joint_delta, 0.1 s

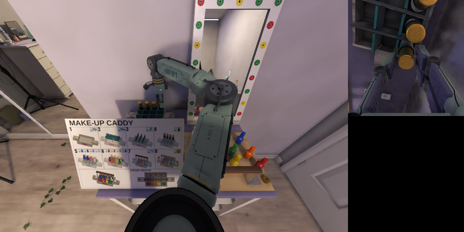R joints 30 106 -93 75 106 -91 121, 821 87 104, -1 -1 -100, 97 25 -1, 33. Torso joints 602. Base. Camera 238 0 555, 72 0 -70, 1 -100 0

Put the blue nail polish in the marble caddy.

R500502502498501497499500 B500500500
